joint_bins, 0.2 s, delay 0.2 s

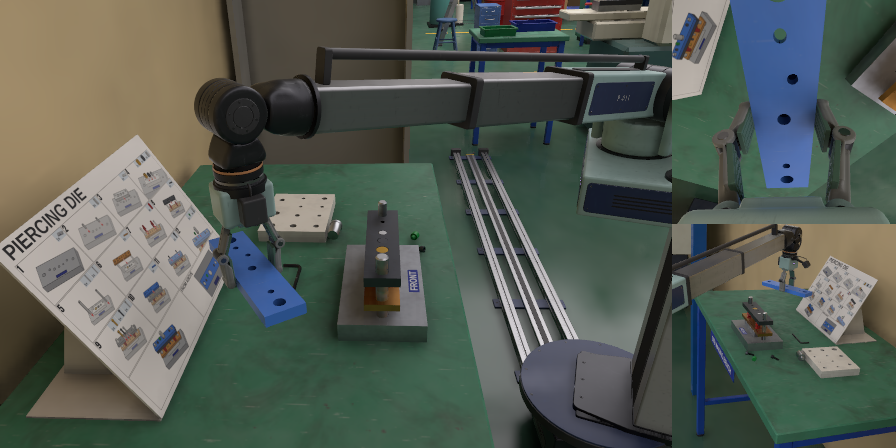R joints -59 98 263 264 0 -98 95, 560 834 157, 0 0 -100, -59 -81 0, 56. Torso joints 614. Base. Camera 175 1352 556, 39 -80 -46, -91 -42 -4

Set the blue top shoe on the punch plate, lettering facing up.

128 129 120 120 128 127 86 115 128 128 128 128
